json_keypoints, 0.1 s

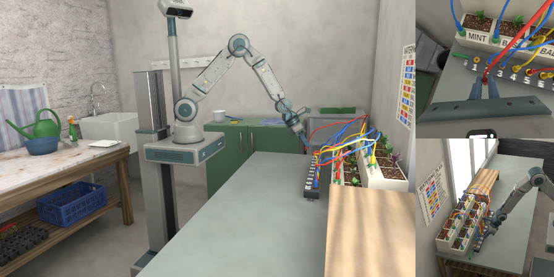R 599 215 109, 48 17 -86, 33 -94 0, 13. Base. Camera 718 -1151 472, -42 88 -23, 91 42 -6
{"arm": {"points": [542.2, 195.0, 212.6, 594.0, 230.9, 109.1, 604.9, 199.8, 109.1]}, "base": [0.0, 0.0, 0.000]}

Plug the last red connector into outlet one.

{"arm": {"points": [543.8, 220.8, 200.5, 614.9, 250.2, 107.9, 620.0, 230.9, 107.9]}, "base": [0.0, 0.1, 0.000]}
